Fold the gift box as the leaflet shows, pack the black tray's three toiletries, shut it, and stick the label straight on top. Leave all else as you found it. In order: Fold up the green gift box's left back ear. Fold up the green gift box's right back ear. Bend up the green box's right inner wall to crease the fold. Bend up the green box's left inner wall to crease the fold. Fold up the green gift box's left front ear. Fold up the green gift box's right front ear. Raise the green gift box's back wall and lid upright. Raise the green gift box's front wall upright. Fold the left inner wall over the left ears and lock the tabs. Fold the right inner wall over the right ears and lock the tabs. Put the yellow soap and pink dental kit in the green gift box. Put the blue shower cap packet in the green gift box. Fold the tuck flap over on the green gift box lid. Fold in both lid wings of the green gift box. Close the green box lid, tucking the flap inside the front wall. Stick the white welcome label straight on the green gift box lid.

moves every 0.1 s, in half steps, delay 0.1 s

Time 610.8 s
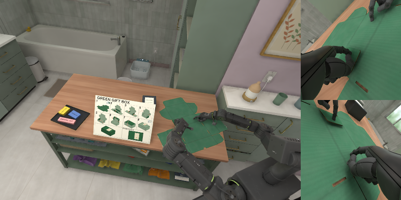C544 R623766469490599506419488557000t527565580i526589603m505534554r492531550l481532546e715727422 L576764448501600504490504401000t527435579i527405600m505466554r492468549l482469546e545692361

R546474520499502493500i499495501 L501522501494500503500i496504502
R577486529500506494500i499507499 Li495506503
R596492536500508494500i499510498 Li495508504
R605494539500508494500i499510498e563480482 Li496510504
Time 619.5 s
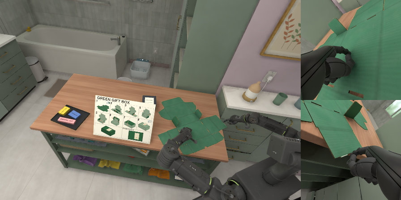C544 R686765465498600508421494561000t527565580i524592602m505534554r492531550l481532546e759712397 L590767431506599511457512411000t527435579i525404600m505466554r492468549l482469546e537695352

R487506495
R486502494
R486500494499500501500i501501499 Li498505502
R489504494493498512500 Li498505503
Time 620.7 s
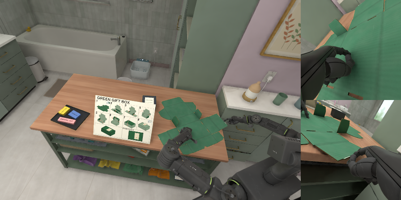C544 R683765463458590490428474564000t527565580i520589602m505534554r492531550l481532546e760714395 L591767432506599512457513411000t527435579i523405601m505466554r492468549l482469546e537696352

R469460488489498527500i509505498e500500500
R465452483494498517500e501496499 L500516497i499511504
R458442479i505502498e501488501 Li498512504
R447436476i503501499
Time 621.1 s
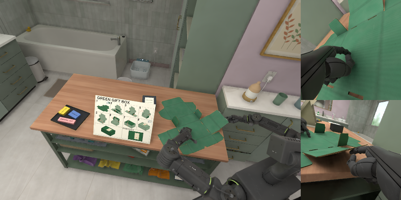C544 R677757460445582484432467566000t527565580i530596600m505534554r492531550l481532546e759714395 L590767432506599512457513411000t527435579i525405601m505466554r492468549l482469546e537696352

R439434472i501500500 Li498513504
R432434471502500496500i499499500
R429438468503500489500i498498501 Li499514504
R428446466506498483500i498498501
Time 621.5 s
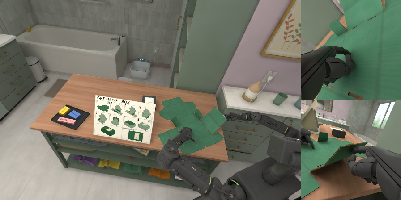C544 R666745456446583484431468565000t527565580i530595600m505534554r492531550l481532546e759712397 L591767432506599512457513411000t527435579i524405601m505466554r492468549l482469546e537696352

R428454466506498480500i498498501 Li499514504
R429462468508498479500i498498501 Li499515504
R437464474508500479500i498498501
R469446488516500482500i498498501
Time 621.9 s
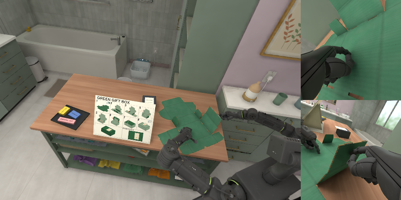C544 R653737450457590487427474563000t527565580i527593602m505534554r492531550l481532546e754711403 L590767432506599512457513411000t527435579i524406601m505466554r492468549l482469546e537696352

R499424501523498487500i497499500 L499512496i498515505
R510418507523492487500 L499490496i498515505e510472507
R497430506522486485500 L496468493i498516505
R465462500519482479500i500501500e458478540 L475466479494494505500
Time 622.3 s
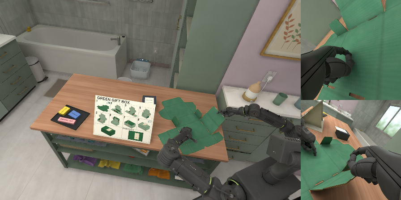C544 R652725450467594498423474558000t527565580i524591602m505534554r492531550l481532546e751708406 L590766432506599511457512410000t527435579i524412603m505466554r492468549l482469546e537695352

R435492489518478475500e435484553 L448476461496490504500i500504501
R410522483514476471500 L421488445497484503500i501491498
R402546480511476473500 L407494436497482503500i501488497e452516408
R414572484506478480500 L400496432498480504500i501489497
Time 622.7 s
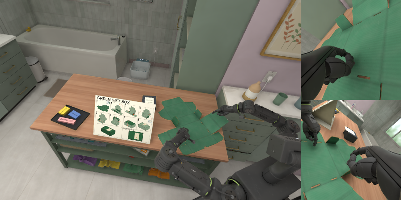C544 R641725449482598504412482544000t527565580i524592602m505534554r492531550l481532546e741705414 L580762425503600509464509407000t527435579i523416605m505466554r492468549l482469546e534690344

R434592488503482486500 L400496432498480504500
R448604491500484492500 L400494432500480503500i500498499e468528393
R458610493499484493500 L400496432497480503500
R463614493499486496500 L398498431497480503500
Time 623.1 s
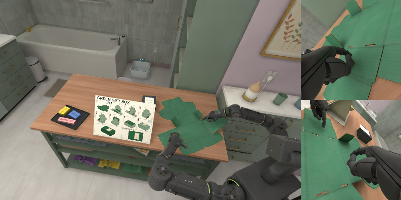C544 R629742448490599504406490533000t527565580i524592602m505534554r492531550l481532546e728710421 L562761413500600509475509403000t527435579i524408602m505466554r492468549l482469546e526694325

R470612495500488497500 L396496433498480504500
R480596497e477536502 L398496434498480504500
R492572497500496500500 L405500436500480503500
R500542497 L431514452499484501500
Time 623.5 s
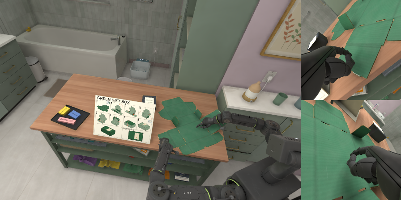C544 R623761447492600503404492527000t527565580i524592602m505534554r492531550l481532546e722718422 L543761401497600508488507401000t527435579i524408602m505466554r492468549l482469546e524699306

L460528472499490501500
L483526488
hold
hold
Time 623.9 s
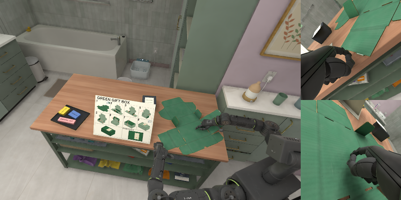C544 R623765447492600502404492527000t527565580i524592602m505534554r492531550l481532546e722720422 L535765396497600507493507400000t527435579i524408602m505466554r492468549l482469546e525702299

R501498499
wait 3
R504498499 L503498500
hold
hold
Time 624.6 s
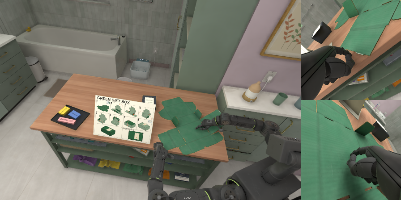C544 R623765447492600503404492527000t527565580i524592602m505534554r492531550l481532546e722720422 L535765396497600507493507400000t527435579i524408602m505466554r492468549l482469546e525702299

hold
R503510500 L503500500
R503518503 L504500502
R503526503 L504498504
R501524501 L503500503500500503500
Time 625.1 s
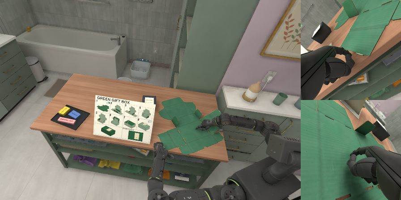C544 R624766447492600503404492527000t527565580i524592602m505534554r492531550l481532546e722721422 L535765396497600507493507400000t527435579i524408602m505466554r492468549l482469546e525702299

R501524501i500499500 L503506503
L503514503
L505512506
Ri498495502 L510506507
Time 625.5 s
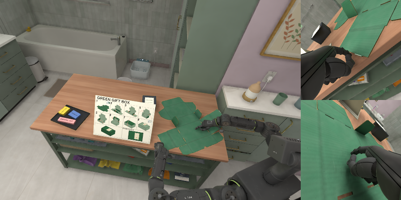C544 R624767447489599503404488526000t527565580i525596600m505534554r492531550l481532546e723722421 L536766397495600507493506400000t527435579i524408602m505466554r492468549l482469546e524702301

Ri498494503 L514504506
L514504506500500497500i501500500
Ri498493503 L510506505505500485500
Ri498495503 L504508502509502472500
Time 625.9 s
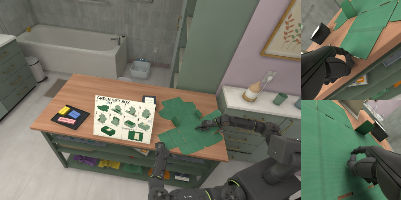C544 R624767447488599503404488526000t527565580i525596600m505534554r492531550l481532546e723722421 L538766398496600508494507400000t527435579i521409602m505466554r492468549l482469546e524702302

Ri498494503 L503506500514502462500i504497499
Ri498494503 L503504500517502460500
Ri498493503 L504496502518502461500i506497499
R500518500i498492503 L507488504518502461500i507496498
